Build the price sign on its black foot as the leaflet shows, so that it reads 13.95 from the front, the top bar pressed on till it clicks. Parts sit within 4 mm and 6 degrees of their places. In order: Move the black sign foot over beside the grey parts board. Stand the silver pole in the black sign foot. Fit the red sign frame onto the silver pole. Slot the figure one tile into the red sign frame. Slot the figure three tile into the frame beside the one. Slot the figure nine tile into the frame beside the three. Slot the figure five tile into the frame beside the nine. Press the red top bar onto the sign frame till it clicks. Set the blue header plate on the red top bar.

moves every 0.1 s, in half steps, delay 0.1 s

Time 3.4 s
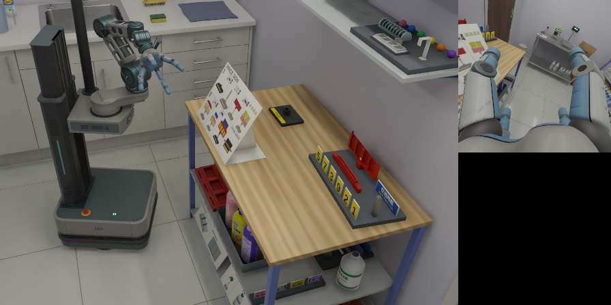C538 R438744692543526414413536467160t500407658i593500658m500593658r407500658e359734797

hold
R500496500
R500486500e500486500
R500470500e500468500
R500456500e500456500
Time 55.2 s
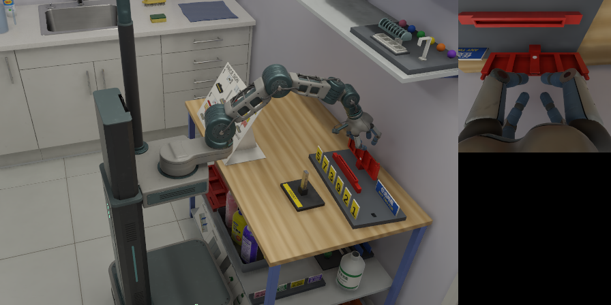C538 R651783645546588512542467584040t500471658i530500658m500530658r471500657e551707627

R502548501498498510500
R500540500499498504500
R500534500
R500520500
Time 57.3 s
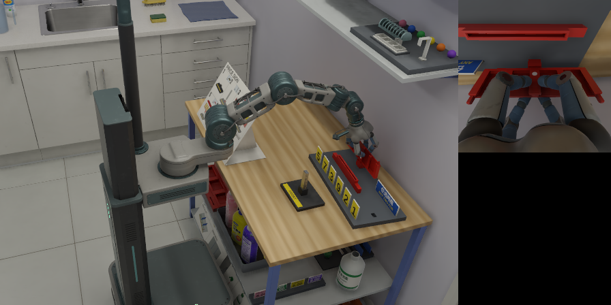C538 R651791645539591511544471585022t500479658i522500657m500520657r479500657e556714627

R500476500t500509496i488500494m500489495r510500496
R500492500i487499494
Ri487499494r508499496
Ri487499494r508499496
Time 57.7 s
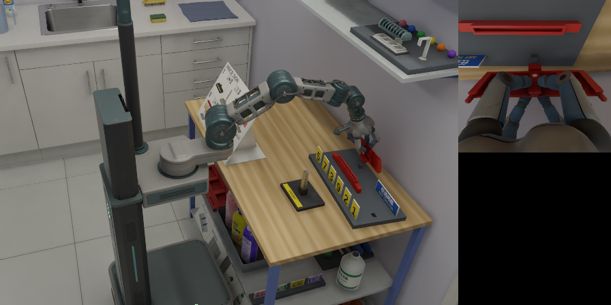C538 R651786645540591511544471585020t500480657i521500657m500518656r481500656e555712627

R499498497t500510495i485499493m501489495r510499495
R491488490499500497500t500511495i484499492m501488494r511499495
R479474481498502495500i483499492m501488494r512499495
R461458468496502494500i483499492m501488494r512499495
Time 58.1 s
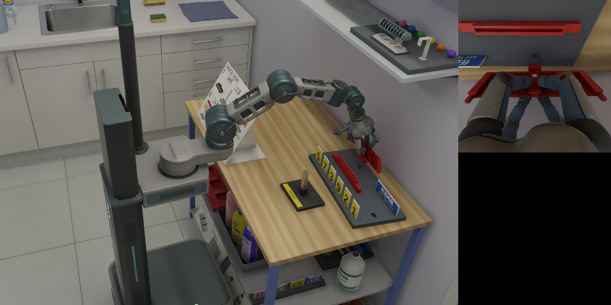C538 R651786644540591511544471585019t500480657i521500657m500518656r481500656e555711627

R447450454495500492500i483499492m501488494r511499495
R438444443493500491500i483499491m501488494r511499494
R433442439492498493500i483498491m501488494r511498494
R428448441493498495500i483498492m501488495r511498495
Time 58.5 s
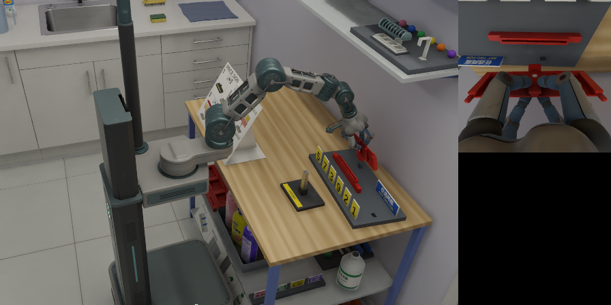C538 R641776635546588507542471586019t500480657i521500657m500518656r481500656e542698624

R424458441492498499500i483498492m501488495r511498495
R416472445494498504500i483498491m502488494r511498495e424468493
R408484448496496509500i483498491m502488494r511498495
R405490451497496514500i483498491m502488494r511498495
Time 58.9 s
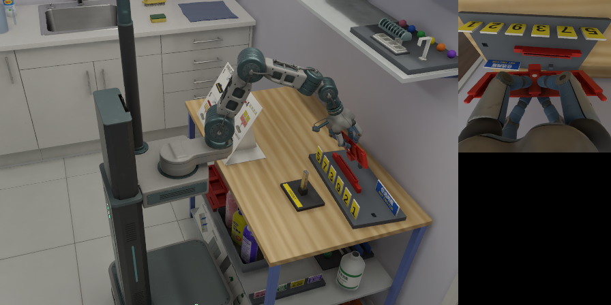C538 R624767623548588504540474588019t500480657i521500657m500518657r481500656e524688621

R406490449498498516500i483498491m502489494r511498495
R408492450499500519500i483498491m502489495r511498495
R408492450500498522500t500511495i483498491m502489495r511497495
R411494452502498524500i483497491m502489495r511497495
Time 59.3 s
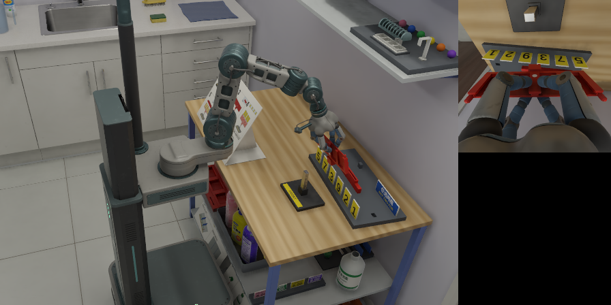C538 R604765613539592503541479589019t500480657i521500657m500518656r481500656e510685619

R421496455503498527500i482497491m502489495r511497495
R444500466503498525500i482497491m502489495r511497495
R467504479503498520500i482497491m502489495r510497495
R485504490t500512494i482497490m502489494r510497495
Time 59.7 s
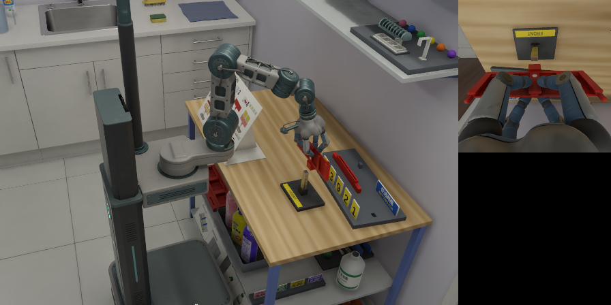C538 R588764604524597505543485589019t500480657i521500657m500518656r481500656e504684617

Ri482497490m502489495r510497495
Ri482497490m502489495r510497495
Ri482497491m502489495r510497495
R501500498499500502500i482497490m502489495r510497495
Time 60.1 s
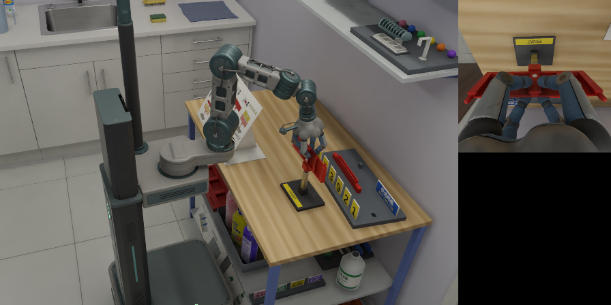C538 R585765603519598506543486589019t500480657i521500657m500518656r481500656e505684616

R501506498i482497490m503489495r510497495
R503512499500498504500i482497490m503490495r510497495
R503516499i482497490m503490495r510497495
R501516498i482497490m503490495r510497495
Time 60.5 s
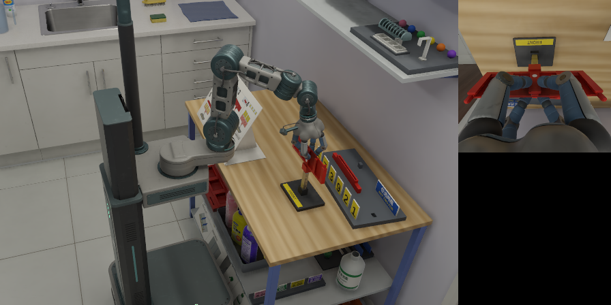C538 R586766602517598506543487590019t500480657i521500657m500518656r481500656e507684615

R498516499i482497490m503490495r510497495
R500516500i482497490m503490495r510497495
R500520500i482497491m503490496r510497496
R500522500i482497491m503490496r510496496
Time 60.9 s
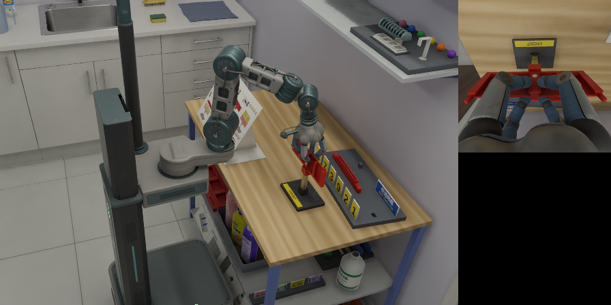C538 R586770602517598506542487590019t500480657i521500657m500518656r481500656e508684615

R500522500i482497490m503490496r510496496
R500518500i481497489m503490495r510496495
R500512500i481496489m503490495r510496495
Ri482496490m503490495r510496495
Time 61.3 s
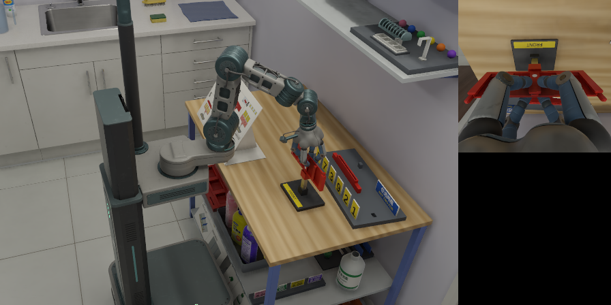C538 R586775602517598506542487590019t500480657i521500657m500518657r481500656e510685614

Rt501511495i483496491m503491496r509496496
Ri483496491m503491496r509496496
Rt500508496i487497493m502493497r507497497
Rt500503499i495499498m501498499r502499499
Rt500499500i501500500m500501500r499500500
Rt500497500i503500500m500503500r497500500
Rt500496500i504500500m500504500r496500500
hold
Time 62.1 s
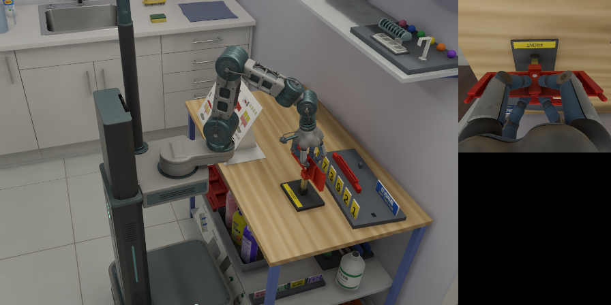C538 R586775602517598506542487590023t500478657i523500657m500520657r479500656e510685614

Ri501500500m500503500
Rt500499500m500504500r498500500
R500496500t500496500i504500500m500506500r495500501
R500482500t500496500r495500501
R500462500m500504501r496500501
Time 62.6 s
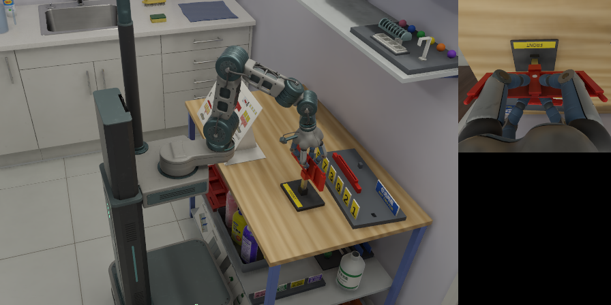C538 R586775602517598506542487590032t500474657i526500657m500525657r475500656e510685614

R501444498499500497500
R508434495497500492500t500504501i496500501m500496501r504500501
R526438486494502483500t500504500
R548450475492504476500t500505500m500495500r505500500
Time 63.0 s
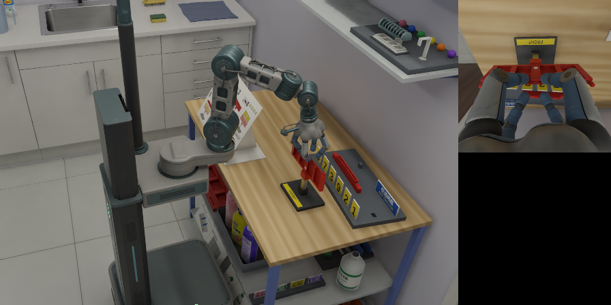C538 R587764602520598505542487590037t500472657i528500657m500528658r472500657e506684615

R571472465493504474500t500502500i498500500r502500500
R587494456494504476500t500504499i494500498m500494498r506500498
R594516454496504481500t500502500i496500500m500498500r502500500
R594532454497506486500t500504499i494500498m500494498r506500498
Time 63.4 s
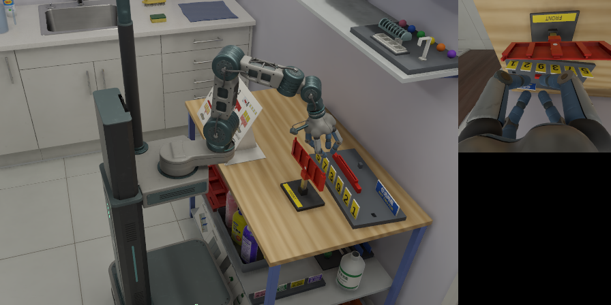C538 R601757595536593499542484589027t500477657i524500657m500523657r477500657e509684613

R587548452t500499500i501500500m500501500r499500500
R580560451501504496500t500500501i501500501m500501501
R570570450504504501500t500499501m500502501r498500501
R562576449506502507500
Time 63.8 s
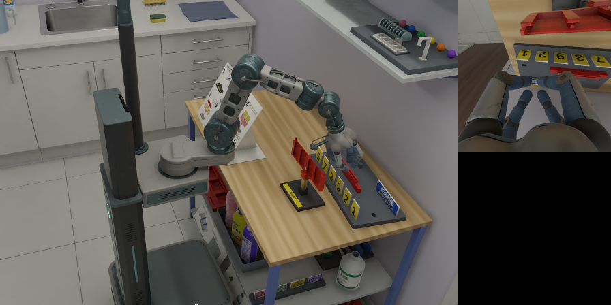C538 R620766585541591497544483588023t500478657i521500657m500521657r479500657e526688605

R550578453510500514500
R538578457512500519500
R522562470510500519500
R509540486508500514500
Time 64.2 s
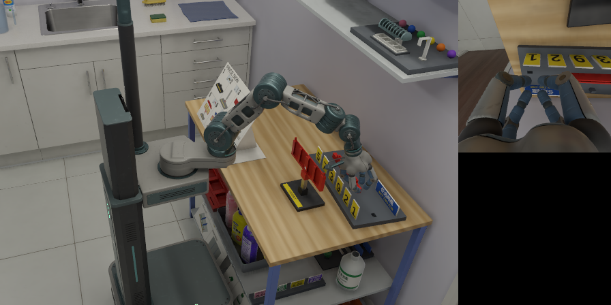C538 R630782575531595503547482586024t500478658i522500658m500522657r478500657e544700593

R503518497504500506500
R501506498
hold
hold
